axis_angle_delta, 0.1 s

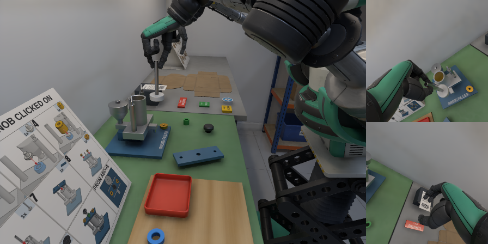R 590 -213 271, 0 0 -100, 100 -5 0, 42, tips 15 18 124, 24 75 125, 6 76 125, -10 40 66, -22 39 59. L 575 65 277, 5 0 -100, -99 -12 -5, 1, tips 15 -35 124, 16 -57 125, 7 -45 62, -10 -42 56, -22 -42 51. Base. Camera 358 685 422, 19 -87 -46, -98 -22 2

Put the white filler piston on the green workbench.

right position: 0.0 0.0 0.0; rotation: -0.89 0.04 -0.45 0.1; gripper: 4.2; thumb: 0.0 0.0 0.0; index: 0.0 0.0 0.0; middle: 0.0 0.0 0.0; ring: 0.0 0.1 0.0; little: 0.0 0.1 -0.1
left position: -4.3 -0.1 -3.2; rotation: 0.32 0.64 -0.70 0.7; gripper: 0.0; thumb: 0.1 -1.1 -0.4; index: 0.2 1.0 -0.4; middle: 0.0 0.1 0.0; ring: 0.0 0.0 0.0; little: 0.0 0.0 0.1
base: 0.0 0.0 0.0
